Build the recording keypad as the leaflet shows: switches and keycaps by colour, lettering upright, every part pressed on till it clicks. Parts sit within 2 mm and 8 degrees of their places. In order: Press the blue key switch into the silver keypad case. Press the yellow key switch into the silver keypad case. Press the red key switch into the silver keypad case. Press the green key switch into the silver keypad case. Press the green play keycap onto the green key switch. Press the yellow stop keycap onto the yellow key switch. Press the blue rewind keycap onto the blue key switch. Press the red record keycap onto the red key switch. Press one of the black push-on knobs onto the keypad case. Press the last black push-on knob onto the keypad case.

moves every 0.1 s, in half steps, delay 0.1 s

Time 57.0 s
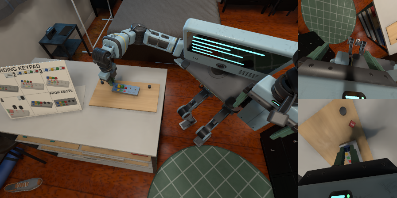C556 R438676394499600500534500594017e478634458 L572601296500600500444500583110e639583287

R517516501502482499500
R504514499
R500510500
hold
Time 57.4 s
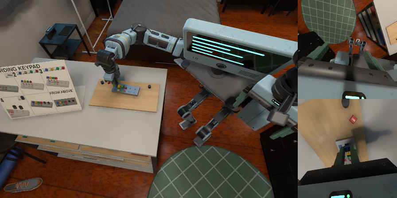C556 R441679394500600500523500597017e478636460 L572601296500600500444500583110e639583288

hold
hold
R500504500
R500508500500502500500
R498510501
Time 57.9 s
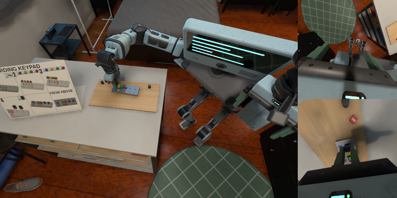C556 R441680394500600500524500597017e478636461 L572601296500600500444500583110e639583288

R500510500
R500512500
R500514500
R500522500
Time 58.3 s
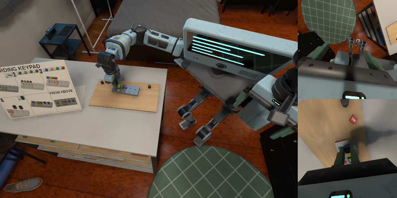C556 R441681394500600500524500597017e478637461 L572601296500600500444500583110e639583288

R500528500
R500528500
R499528503501500497500
hold
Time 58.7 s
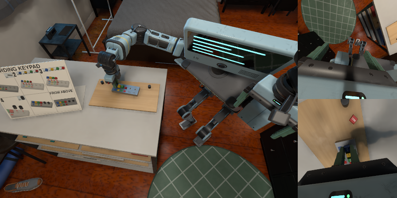C556 R441682394499600500524501597017e478637461 L572601296500600500444500583110e639583287

hold
R500514500
R500502500502500496510
R500500500501500497507
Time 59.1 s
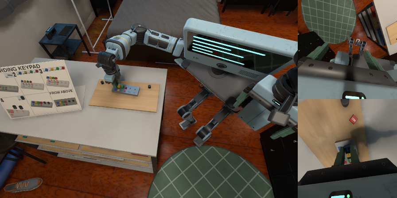C556 R441682394500600500524500597017e478637461 L572601296500600500444500583110e639583287

R500500500500500500500
hold
hold
hold
R500478500
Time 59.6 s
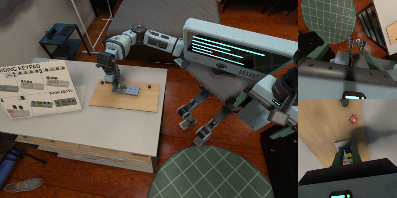C556 R441682394500600500524500597024e478637461 L572601296500600500444500583110e639583288

R498460501500498500500
R493470507500490500500
R484492515500478500500e502494503
R468502528500460500500e501500504
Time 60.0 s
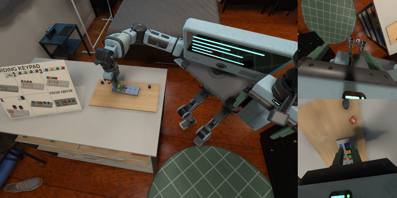C556 R440676394500600500521500598024e478636460 L572601296500600500444500583110e639583288

R455500537500446500500e502502506
R449500543500440500500
R451504542500440500500
R461518532500452500500
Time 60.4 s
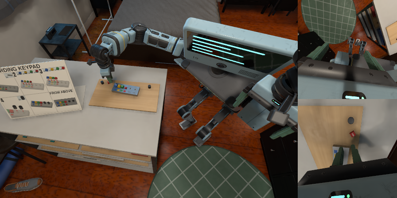C556 R432676402500600500485500599024e478636461 L572601296500600500444500583110e639583287

R475530521501468502500
R489532509501484502500
R497524502
R500512500
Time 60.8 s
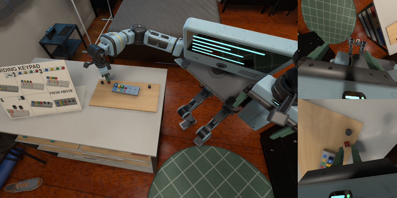C556 R426681407500600500460500592024e478639462 L571601296500600500444500583110e639583287

hold
hold
R499514498
R499528498
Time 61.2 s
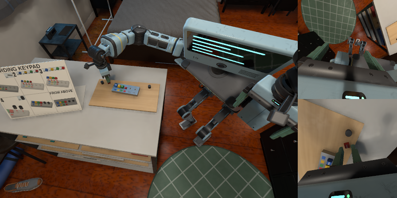C556 R426683407500600500460500592024e478639462 L572601296500600500444500583110e639583287

R499528498
R500518500
R500508500
hold
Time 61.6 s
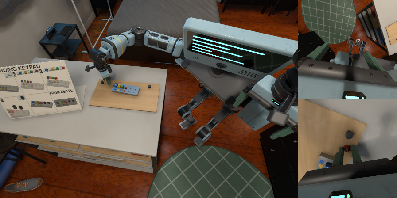C556 R426688406500600500460500592024e478641463 L571601296500600500444500583110e639583287

hold
R500500500500500500476
hold
hold
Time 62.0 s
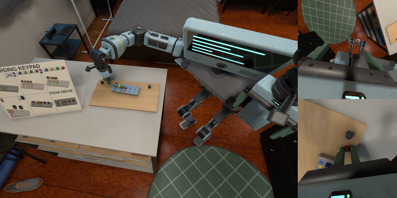C556 R426688406500600500460500592018e478641463 L572601296500600500444500583110e639583287

hold
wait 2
R500478500
R500454500500502500500
R503442498500512500500
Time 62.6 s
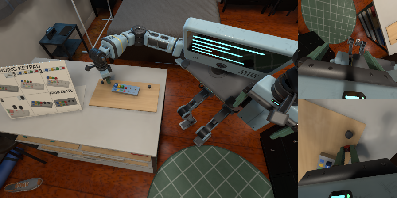C556 R426685406500600500460500592017e478641463 L571601296500600500444500583110e639583287

R508448495500528500500e502474492
R513468491500552500500e502480496
R519488490500572500500e505488504
R524500489500582500500
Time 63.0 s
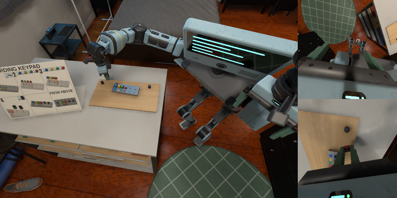C556 R428676405500600500488500599017e478636461 L572601296500600500444500583110e639583287

R526500488499584498500
R525500486499586498500
R525500486500588500500
R525500486500588500500
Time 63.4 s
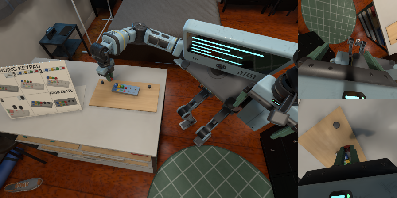C556 R433676402500600500549500587017e479636463 L572601296500600500444500583110e639584288

R525500486500588500500e503494505
R525500486499588498500e502492503
R523500487500586500500e503494505
R523502487500586500500e503496505
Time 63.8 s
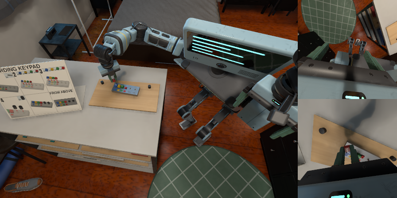C556 R438676400500600500589500546017e479635463 L572601296500600500444500583110e639583288

R525500486500588500500e503492501
R525500486500588500500
R525498486500588500500
R523498487500586500500
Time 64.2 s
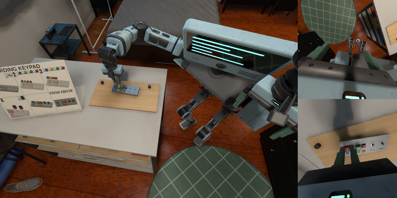C556 R444676397500600500597500474017e480634464 L571601296500600500444500583110e639583287

R523500487500586500500
R525502486500588500500e503490501
R525500486500588500500e504488502
R525500486500588500500e503490501
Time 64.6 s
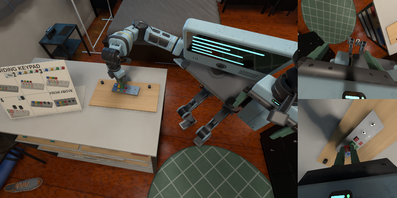C556 R449676394500600500561500421017e480632464 L572601296500600500444500583110e639583288

R525500486500586500500e503492501
R523500487500584500500e502494499
R521500489500580500500e498504497
R518506491500562500500e496510498
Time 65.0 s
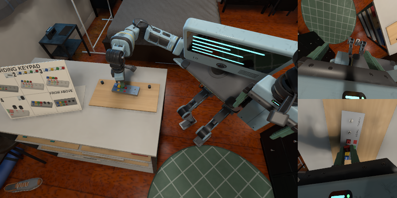C556 R454676391500600500502500400017e480630463 L572601296500600500444500583110e639583287

R511514495499540498500
R503516498499520498500
R502514499500506500500
R500508500
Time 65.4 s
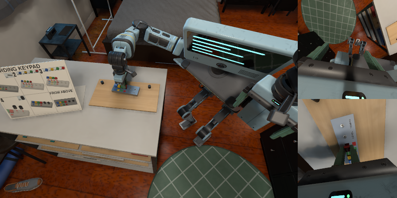C556 R456679390500600500476500403017e480632463 L572601296500600500444500583110e639583287

hold
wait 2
R500502500
R499506503500502500500
R499510503
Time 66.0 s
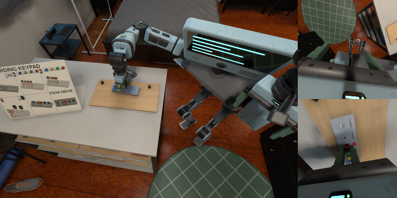C556 R456679390500600500477500403017e480633463 L572601296500600500444500583110e639583287

R500510500
R501512497
R500516500
R500520500
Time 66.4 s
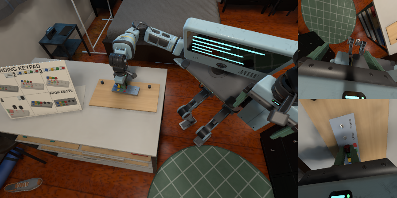C556 R456681390500600500476500403017e480634464 L572601296500600500444500583110e639583287

R500526500
R500526500
hold
R498526501
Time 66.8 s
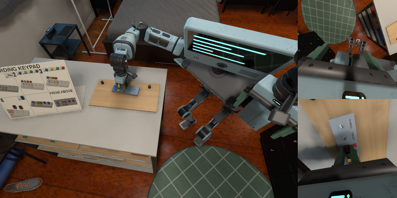C556 R456682390499600499476499403017e480634464 L572601296500600500444500583110e639583287

hold
R498524501
R498514501
R498502501502500499510
R500500500502500499507
hold
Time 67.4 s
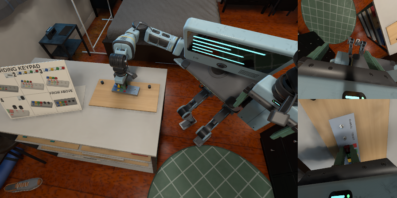C556 R456682390500600500476500403021e480634464 L572601296500600500444500583110e639583287

hold
hold
hold
R498478501
